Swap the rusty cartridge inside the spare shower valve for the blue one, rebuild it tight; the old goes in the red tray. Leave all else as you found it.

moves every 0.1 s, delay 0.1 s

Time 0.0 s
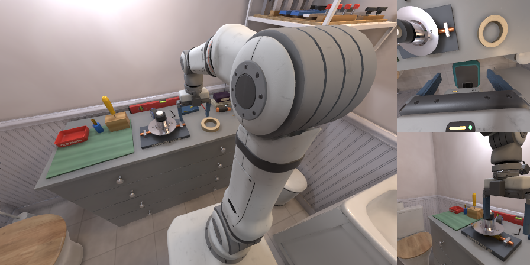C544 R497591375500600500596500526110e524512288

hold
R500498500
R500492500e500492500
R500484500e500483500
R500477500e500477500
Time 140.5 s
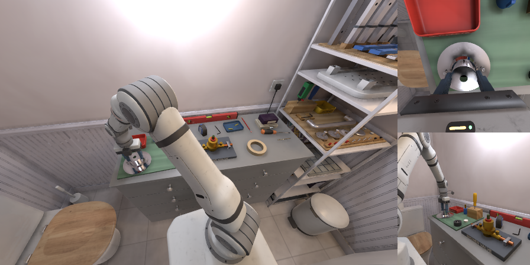C544 R415650360500600500598500519060e475536315

hold
hold
hold
R500496500
R501488500
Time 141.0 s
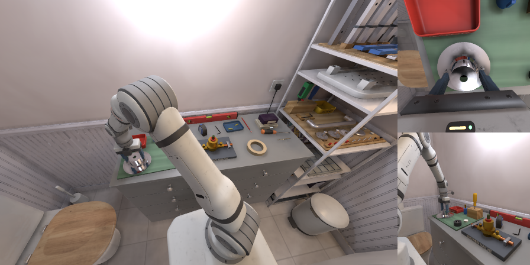C544 R415650360500600500598500519072e475536315

R503480500
R509474502
R519472504
R533475507
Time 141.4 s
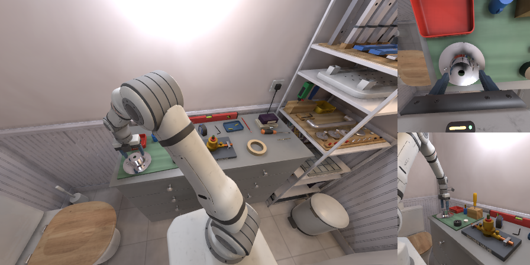C544 R418642361500600500598500519072e478533313

R545480510
R550485511
R551488512500501500500
R552490511
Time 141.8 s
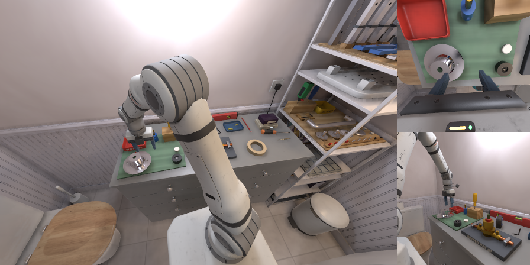C544 R436634365499600500598501519072e491525310

R552491511
R552492511500501499500
R552492512
R552492512500501499500
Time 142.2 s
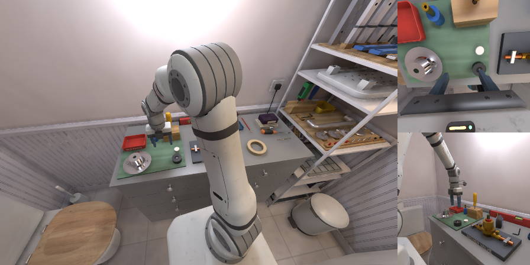C544 R458630369499600500598501518072e503520307

R552492512
R552492511500501500500
R552492511
R552492511500501499500
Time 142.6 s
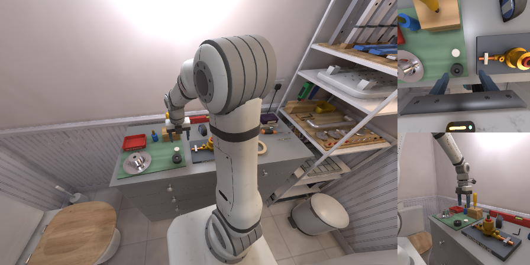C544 R480627374499600500599501517072e513517304

R552492512
R552493512500501499500
R551494512
R550495512500501499500
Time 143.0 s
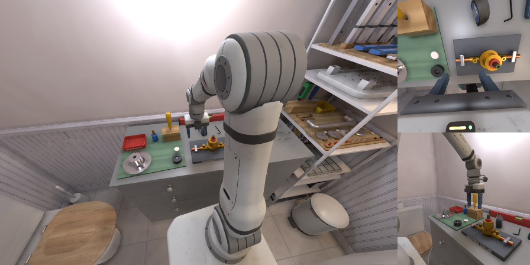C544 R502624378499600500599501516072e520515302

R546497511
R537500509
R525502506
R514504504
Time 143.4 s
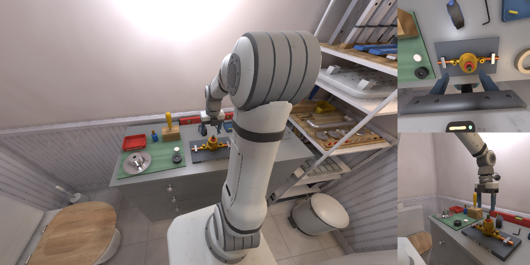C544 R520623382500600500599500515072e525515303

R507504502
hold
hold
hold
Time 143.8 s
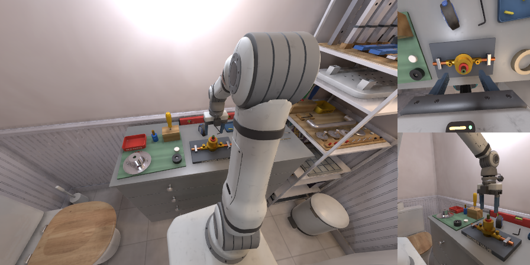C544 R523625383500600500599500515072e526516304

hold
R500500500
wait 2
R500510500500500500470
R500520500
R500526500
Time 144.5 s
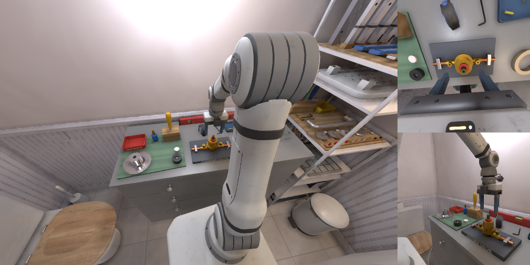C544 R522626383500600500599500515072e526516305

R500524500
R500518499
R500512500
hold
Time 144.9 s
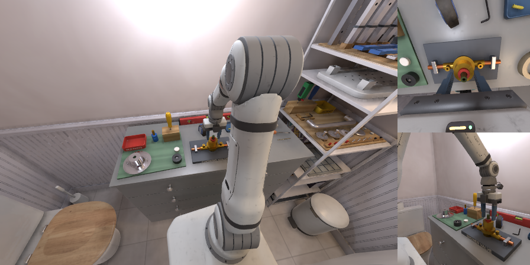C544 R522636383500600500599500515045e525518311

R500502500
hold
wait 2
R500499500500500500460
R500499500500500500460
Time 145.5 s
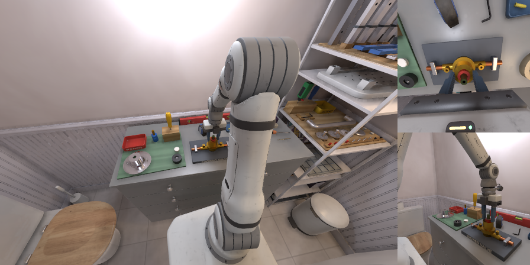C544 R522637383500600500599500515042e525518312

R500500500500500500460
hold
hold
hold
R500496500
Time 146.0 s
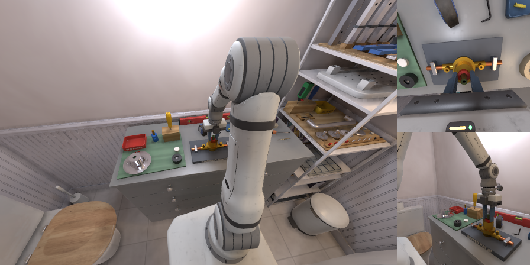C544 R522637383500600500599500515029e525518312

R500489500
R500479500
R500471499
R493471497
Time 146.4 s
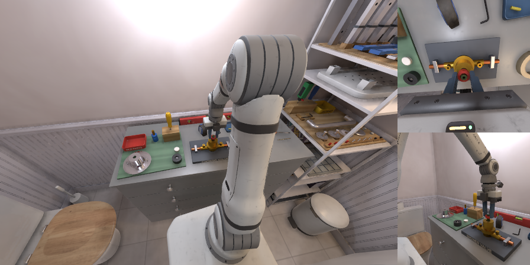C544 R522631383500600500599500515028e525517309

R481478494
R467489489
R456498486
R450505483500499501500
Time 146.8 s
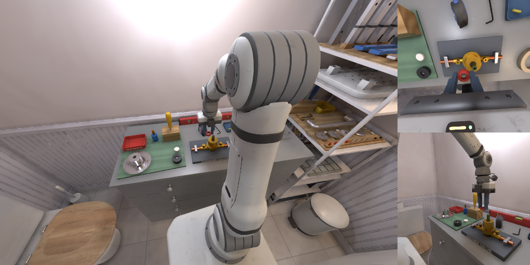C544 R513623380501600500599499515028e524515302

R449509482
R449511483500499501500
R449512483500498501500
R449513483
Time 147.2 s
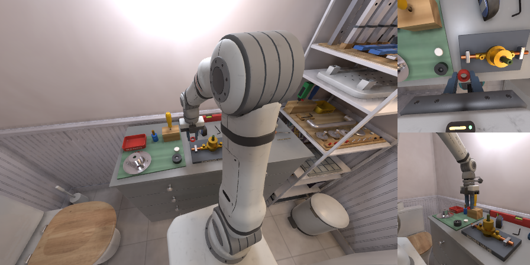C544 R491627373500600500599500516028e519515301

R449513483
R450514483500499500500
R450517483500498500500
R452523484
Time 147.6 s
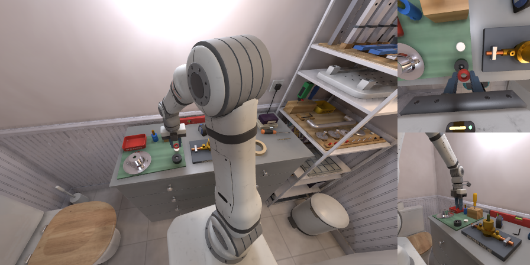C544 R470633366501600500598499518028e511517303

R456529486
R464535488
R473541491500499501500
R484539495
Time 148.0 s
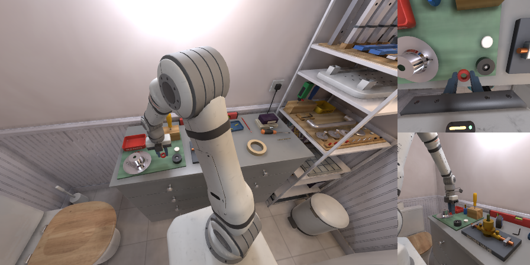C544 R453646360501600500598499519028e499522309

R494532498
R499522500
R501514500
R500507500
